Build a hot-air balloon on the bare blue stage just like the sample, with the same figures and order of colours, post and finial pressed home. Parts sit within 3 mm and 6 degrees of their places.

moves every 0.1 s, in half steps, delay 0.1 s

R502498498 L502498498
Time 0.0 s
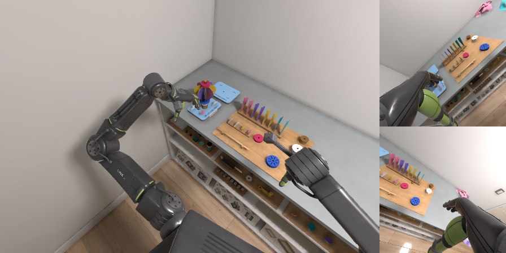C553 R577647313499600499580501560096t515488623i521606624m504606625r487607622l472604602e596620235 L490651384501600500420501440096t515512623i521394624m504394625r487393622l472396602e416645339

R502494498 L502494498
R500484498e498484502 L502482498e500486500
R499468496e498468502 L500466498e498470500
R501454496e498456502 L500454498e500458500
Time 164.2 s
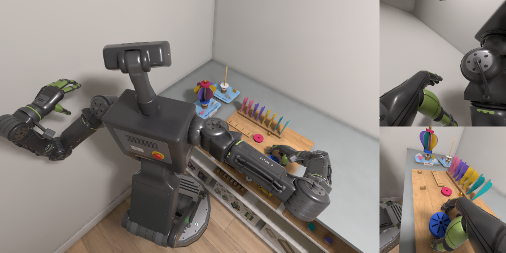C553 R593715358465593495487500599076t515501624i524592625m506592625r490540566l479539560e572635290 L379627383509571570460567438096t515512623i521394624m504394625r487393622l472396602e347677358

Rt500507500i500495500m500495500
hold
Rt500507500i500495500m500495500
Rt500506500i500495500m500495500
Rt500505500i500495500m500495500
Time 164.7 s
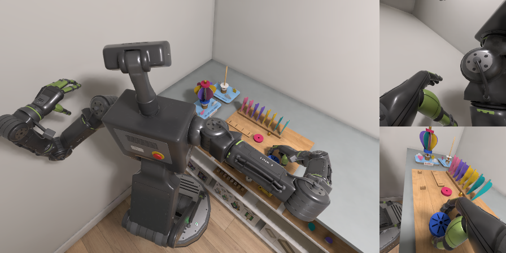C553 R593715358465593495487500599064t515508624i524587625m506587625r490540566l479539560e572635290 L379627383509571570460567438096t515512623i521394624m504394625r487393622l472396602e347677358

Rt500505500i500495500m500495500
Rt500499500i500499500m501500500
Rt500504500i500498500m500499500
Rt501509500i499497500m500497499r500500498l500501498
Rt501513499i499495500m500495499r500500497l501500497
Rm500495499r500500497l501500497
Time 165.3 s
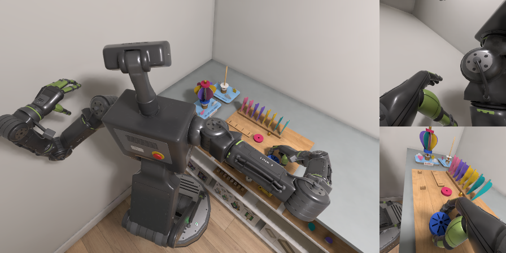C553 R593715358465593495487500599057t515512624i524584625m506584625r490540565l479539558e572635290 L379627383509571570460567438096t515512623i521394624m504394625r487393622l472396602e347677358

Rt501512499i500493500m500494499r500500497l501501497
Rr500500497l501500498
Rt500511499r500500497l500500498
Rr500500497l500500498
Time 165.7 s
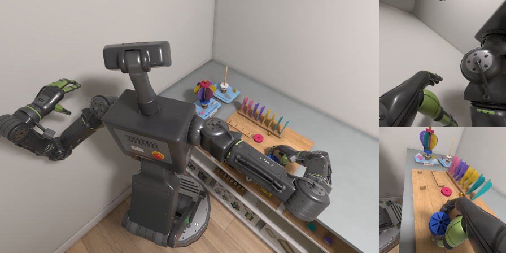C553 R593715358465593495487500599056t515512624i524583626m506583625r490540561l479540555e572635290 L379627383509571570460567438096t515512623i521394624m504394625r487393622l472396602e347677358

hold
R499486504r500501498l500501498
R497462505
R485446520500504500500
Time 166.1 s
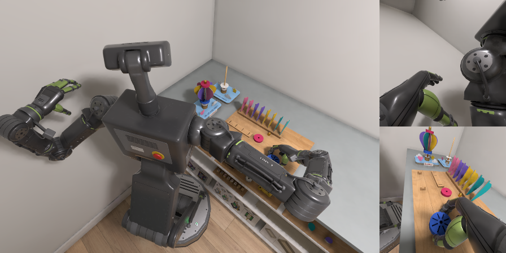C553 R593713359465593495487500599056t515512624i524583626m506583625r491541558l479540553e572635290 L379627383509571570460567438096t515512623i521394624m504394625r487393622l472396602e347677358

R464448547500510500500r499501499l500501499
R447454570500516500500
R440458579500520500500
R438460581500520500500r500501499
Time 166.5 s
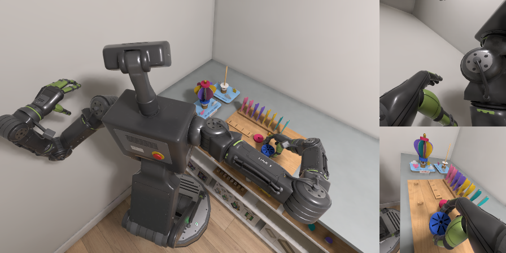C553 R585703369465594498496500600056t515512624i524583626m506583625r490542557l478541552e570631288 L379627383509571570460567438096t515512623i521394624m504394625r487393622l472396602e347677358

R440462581500520500500
R445462584500520502500
R449462586502520502500e527484533
R454460589502520500500e534490544
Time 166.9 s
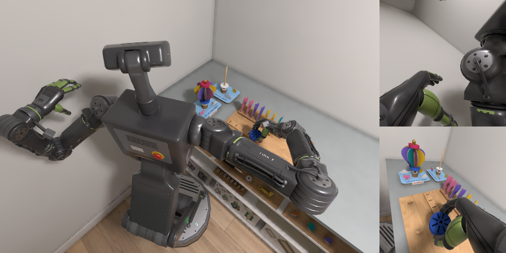C553 R572695387465594503510501599056t515512624i524583626m506583625r490542556l478541551e572625292 L379627383509571570460567438096t515512623i521394624m504394625r487393622l472396602e347677358

R460460592500522500500e541498551
R467460595500522502500
R471460597500520502500
R475458596500520500500
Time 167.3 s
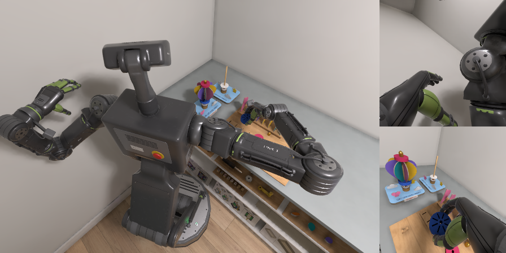C553 R564687407466594508525500597056t515512624i524583626m506583625r490542556l478541551e581626303 L379627383509571570460567438096t515512623i521394624m504394625r487393622l472396602e347677359

R477460596500522500500
R479460596502522500500
R481460597502522500500
R487460599500522500500
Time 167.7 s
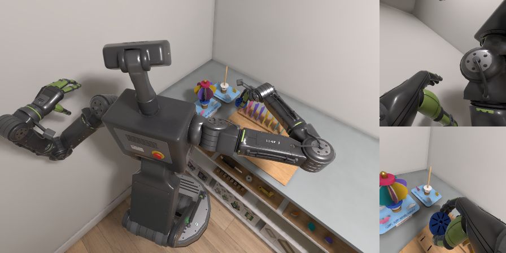C553 R559679427468594514539500592056t515512624i524583626m506583625r490542556l478541551e591636323 L379627383509571570460567438096t515512623i521394624m504394625r487393622l472396602e347677359

R493460600500520500500
R499462599500520500500
R506462600500520500500
R510462600500520500500
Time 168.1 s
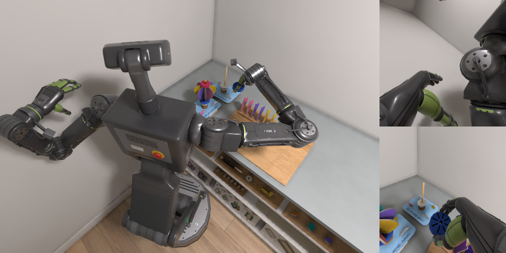C553 R558670449470594518553500585056t515512624i524583626m506583625r490542556l478541551e593645350 L379627384509571570460567438096t515512623i521394624m504394625r487393622l472396602e347677359

R512462599500520498500e478492606
R505468596500518498500t502512499r500501499
R494476592502516500500
R480488577502512500500
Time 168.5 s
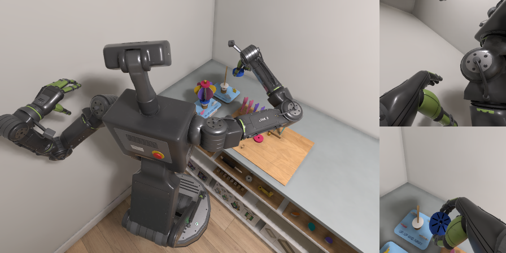C553 R559663470474594521564501577056t515512624i524583626m506583625r490543556l478541551e588644373 L379627384509571570460567437096t515512623i521394624m504394625r487393622l472396602e347677358

R468502559
R471508536
hold
R500500500
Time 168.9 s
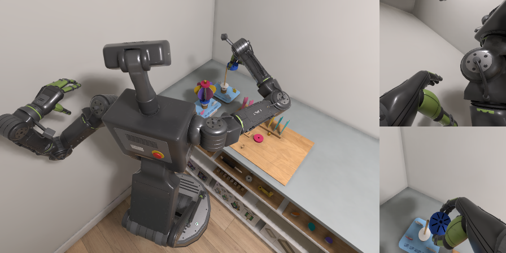C553 R553663482475594523567500574056t516512624i524583626m506583625r490543556l478541551e582644387 L379627384509571570460567437096t515512623i521394624m504394625r487393622l472396602e347677358

hold
hold
hold
Rt500512499m500494500
hold
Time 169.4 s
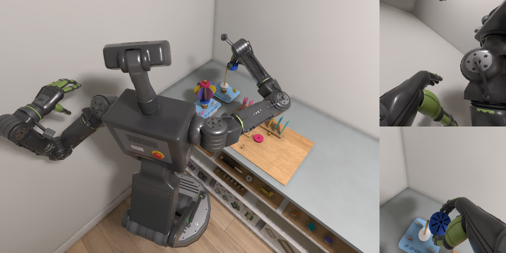C553 R553663481475594523567500574056t516512624i524583626m506583625r490543556l478541551e582644387 L379627384509571570460567438096t515512623i521394624m504394625r487393622l472396602e347677358

hold
hold
hold
R504500497
hold
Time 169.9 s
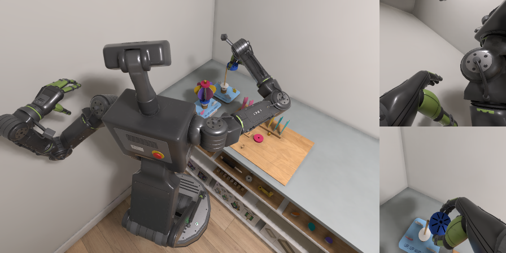C553 R553663481475594523567500574056t515512624i524583626m506583626r490543556l478541551e582644387 L379627384509571570460567438096t515512623i521394624m504394625r487393622l472396602e347677358

hold
hold
R487500512500500498500
R473502524
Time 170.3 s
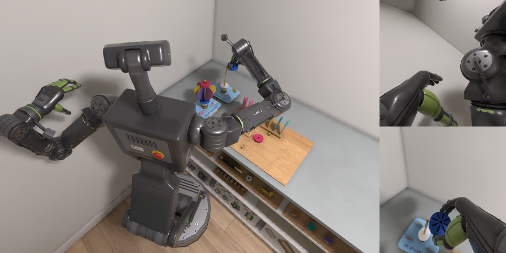C553 R553664481475594523567500574056t515512624i524583626m506583626r490543556l478541551e582644386 L379627384509571570460567438096t515512623i521394624m504394625r487393622l472396602e347677358

R467504527498500498500
R473504524
R484504514
R495506505
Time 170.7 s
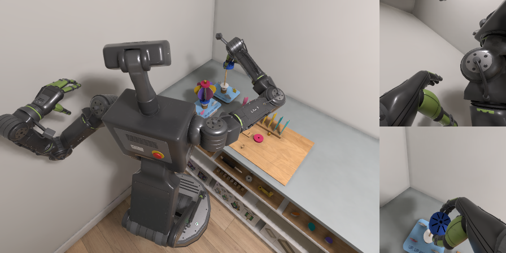C553 R547665486476595522567500574056t515512624i524583626m506583626r490543556l478541551e578644393 L379627384509571570460567437096t515512623i521394624m504394625r487393622l472396602e347677358

R502508500
R502508500
R502514500
R500520500e503502495
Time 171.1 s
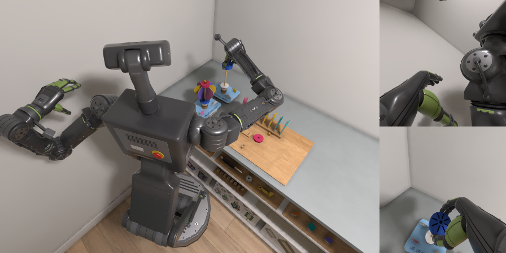C553 R547666487476594522567500574056t515512624i524583626m506583626r490543556l478541551e577645393 L379627384509571570460567438096t515512623i521394624m504394625r487393622l472396602e347677358

R502530498
R502536498
R502546498t499512499
R502552500
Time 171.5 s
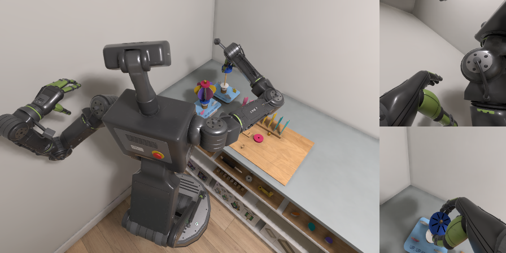C553 R547673487476595522567500574056t515512624i524583626m506583626r490543556l478541551e578647392 L379627384509571570460567438096t515512623i521394624m504394625r487393622l472396602e346677358

R502558500
R502562500
R502564500
R502562500
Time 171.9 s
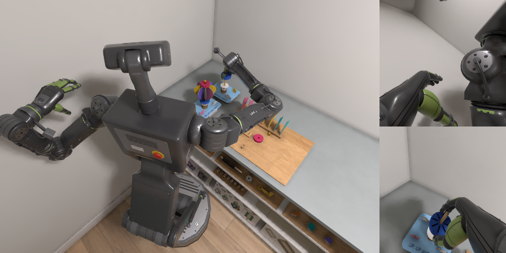C553 R547685486476594522567500574056t514512624i524583626m506583626r490543556l478541551e578653390 L379627384509571570460567438096t515512623i521394624m504394625r487393622l472396602e346677358

R500558498e499520492
R500552498
R502536500t502512499
R502522500
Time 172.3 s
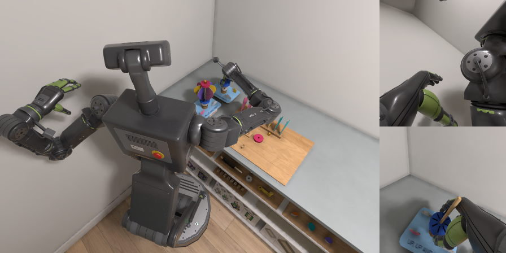C553 R547698486476594522567500574056t514512624i524583626m506583626r490543556l478541551e577658389 L379627384509571570460567438096t515512623i521394624m504394625r487393622l472396602e347677358

R502508500
hold
hold
hold
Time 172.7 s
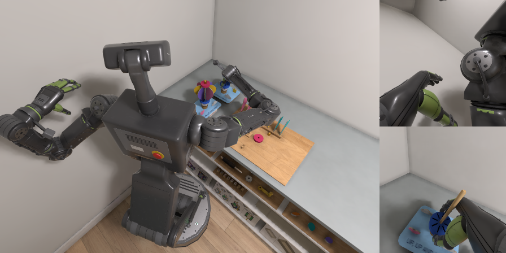C553 R547701486476594522567499574056t515512624i524583626m506583626r490543556l478541551e577660388 L379627384509571570460567438096t515512623i521394624m504394625r487393622l472396602e347677358

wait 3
Rt500506500i499497500m500497500
Rt499500500i500499500m500499500
Rt500498500i500502500m500502500
Rt500496500i500504500m500504500
R500502500t500493500i500507500m500507500r500499502l500499502
Ri500505500m500505500r500497503l500499504
Rt500497500i500502500r500499505l500499503
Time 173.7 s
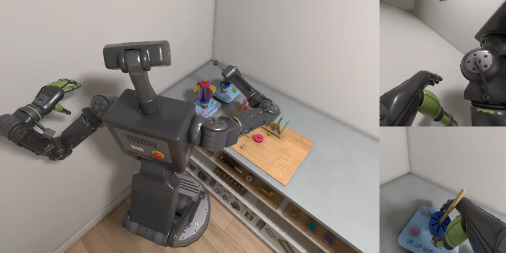C553 R547701486476595522567500574065t515507624i524588626m506587626r490543556l478541552e577660388 L379627384509571570460567438096t515512623i521394624m504394625r487393622l472396602e347677358

Rr500499503l501499505
Rm500499500r500500502
Rr500500502l501499504
Rr500500502l500500502
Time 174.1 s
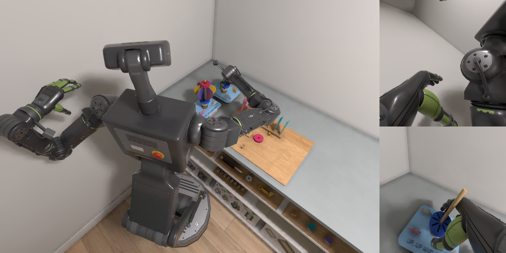C553 R547701486476594522567500574071t515504624i524590626m506590626r490541561l479539557e577660388 L379627384509571570460567438096t515512623i521394624m504394625r487393622l472396602e347677358

Rr500500502
Rr500500502
R505486495t500503500i499499500m500498499r500499503
R514466486t500514500i499494500m500493499r500500501l501500499
R523444479t500505500i499499500m500498500r500500501l501500500
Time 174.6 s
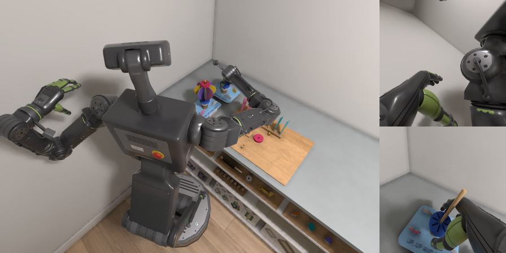C553 R547700486476594522567500574069t515505624i524590626m506589625r490540565l478539559e577660388 L379627384509571570460567438096t515512623i521394624m504394625r487393622l472396602e347677358

R528432472t501515499i500492500m500492499r500500499l500500499
R527420474499500496500t500494500i501500500m500502500r500500501l500500501
R522414481497502490500i500501500e512454498
R513406494494502483500e500444518
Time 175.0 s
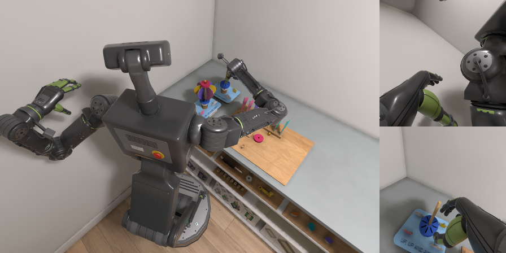C553 R552686481477595522567499574051t516517624i524583626m506582625r490540565l479539559e582654384 L379627384509571570460567438096t515512623i521394624m504394625r487393622l472396602e347677358

R501402510491502475500
R494410529490502469500
R490430548489502467500
R489456554492504471500
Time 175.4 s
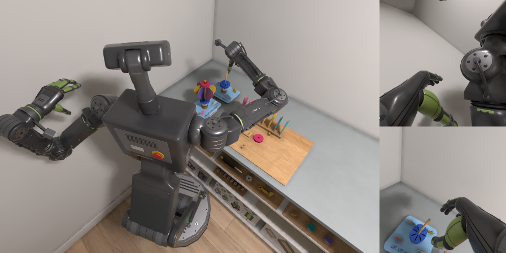C553 R554666483494598518567491573064t515507625i523586626m506586625r490540566l479539560e578642392 L379627384509571570460567438096t515512623i521394624m504394625r487393622l472396602e347677358

R491480552495504476500
R495494537496502486500
R500498516499500494500
hold
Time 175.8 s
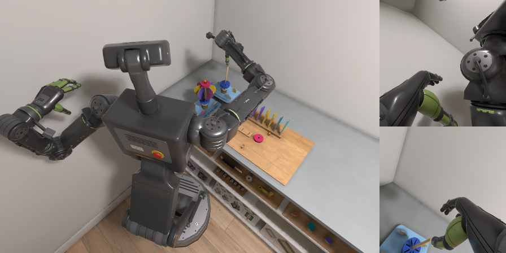C553 R553661493511599512567484573064t515507625i523586626m506586625r490540566l479539560e568635404 L379627384509571570460567437096t515512623i521394624m504394625r487393622l472396602e347677358

hold
R502500498
hold
hold
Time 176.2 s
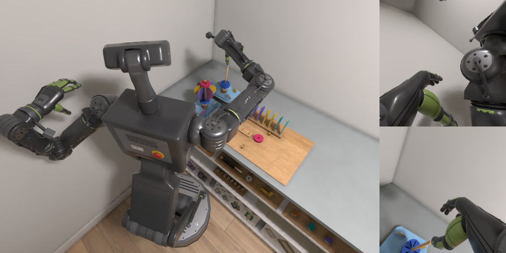C553 R553660493512598513566483573064t515507625i523586626m506586625r490540566l479539560e568635404 L379627384509571570460567438096t515512623i521394624m504394625r487393622l472396602e347677358

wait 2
R504508501
R506518503
R504518501
R502512500
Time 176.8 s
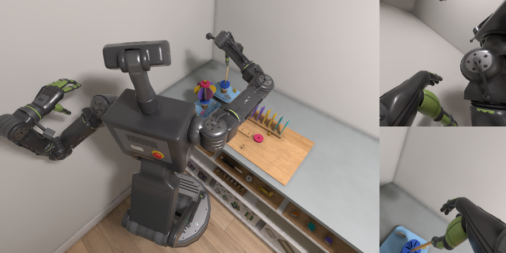C553 R553663494512598513566483573064t515507625i523586626m506586625r490540566l479539560e568637404 L379627384509571570460567438096t515512623i521394624m504394625r487393622l472396602e347677358

R502508498
R502508498
R502506500
R502504500
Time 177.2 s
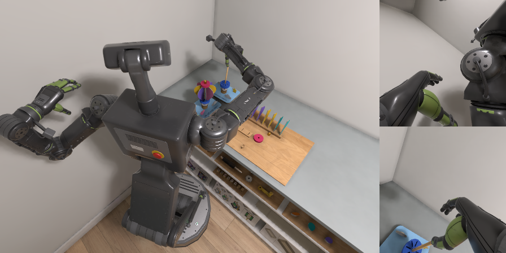C553 R553665494512598513566483573064t515507625i523586626m506586625r490540566l479539560e568638404 L379627384509571570460567437096t515512623i521394624m504394625r487393622l472396602e347677358

R502504500
hold
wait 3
R502484500
R502468498e497476505
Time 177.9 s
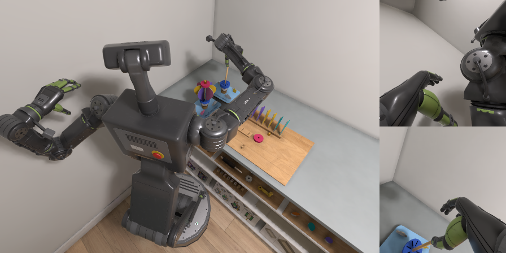C553 R553665494512599513566483573064t515507625i523586626m506586625r490540566l479539560e568638404 L379627384509571570460567438096t515512623i521394624m504394625r487393622l472396602e347677358

R502470498
hold
hold
hold
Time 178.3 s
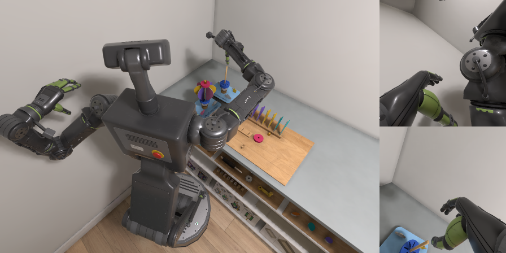C553 R553661494512598513566483573065t515507625i523586626m506586625r490540566l479539560e568635404 L379627384509571570460567438096t515512623i521394624m504394625r487393622l472396602e347677359

hold
R512504484500490502500t500512500i500490500m500488501
R522508467499480504500
R532512451499472504500t500511500i500489500m500488500
R537514445499466506500t500510500i500487500m500487500
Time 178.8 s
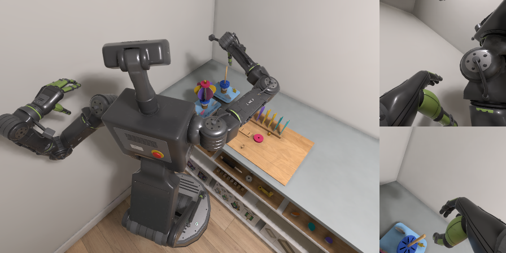C553 R556662490509599513559484579045t515517625i523578626m506576626r490540566l479539560e572636400 L379627384509571570460567437096t515512623i521394624m504394625r487393622l472396602e347677359

R539516442499464506500t500510500i500487500m500487500
R537514443499464506500t500510500i500487500m500492500
R537516445499466506500t500510499i500493499m500494499
R537516445499466506500t500505499i500496499
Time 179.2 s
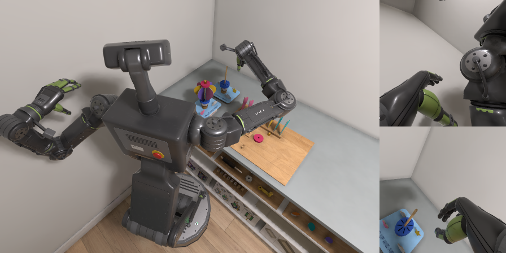C553 R564666477501599514537487592019t515529625i523562626m506563626r490540566l479539560e584641383 L379627384509571570460567438096t515512623i521394624m504394625r487393622l472396602e347677359

R537516445499464506500m500499500
R537516445497464506500t500503499i500497499m500497499l500500499
R537516445497464505500t499501500i500500501m500499500l500499500
R535516447497464505500t500505499i500498500m500496499r500500499l500500499
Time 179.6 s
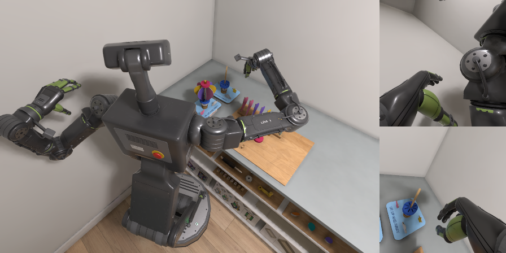C553 R571669465493599511512490599010t516534624i523559625m506559625r490540566l479539559e591643366 L379627384509571570460567438096t515512623i521394624m504394625r487393622l472396602e347677359

R535516447495464505500t500500501i500501500m500501500r499500500l501500500
R535516447495464505500i500501500
R535518447495464505500r500500501l500500501
R535518447494464503500
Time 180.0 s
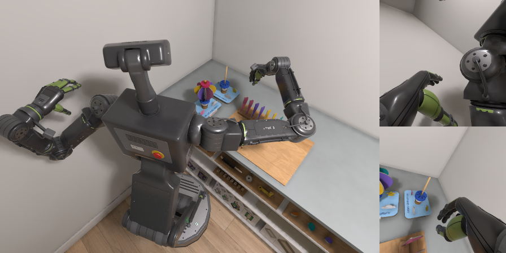C553 R579673453487599506486493599010t515534624i523559625m506559625r490540566l479539559e593644355 L379627384509571570460567438096t515512623i521394624m504394625r487393622l472396602e347677359

R535518447494464503500
R535516447494464503500
R535516447494464503500
R533518447492464501500
